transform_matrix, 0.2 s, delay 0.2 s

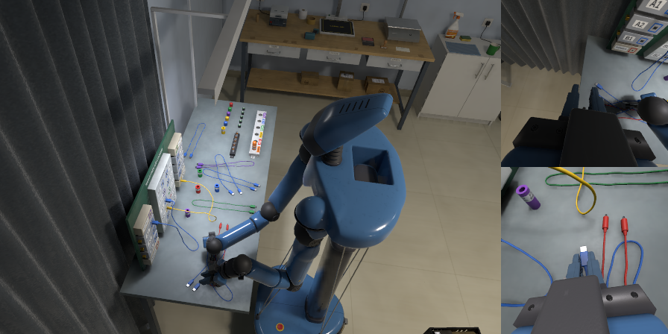R 518 -40 24, 21 -67 -71, -95 -31 0, 15. L 470 311 253, 71 -1 -71, -1 -100 0, 22. Base. Camera 240 1045 1686, 6 -70 -71, -99 -14 5
right matrix: 0.219 -0.952 0.213 0.518 -0.678 -0.305 -0.669 -0.040 0.702 0.002 -0.712 0.024; gripper: 0.015
left matrix: 0.708 -0.006 0.706 0.470 -0.003 -1.000 -0.006 0.311 0.706 0.002 -0.708 0.253; gripper: 0.022
base: 0.000 0.000 0.000

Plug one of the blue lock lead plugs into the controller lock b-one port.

right matrix: 0.340 -0.895 0.287 0.514 -0.696 -0.445 -0.564 -0.006 0.632 -0.008 -0.775 0.094; gripper: 0.000
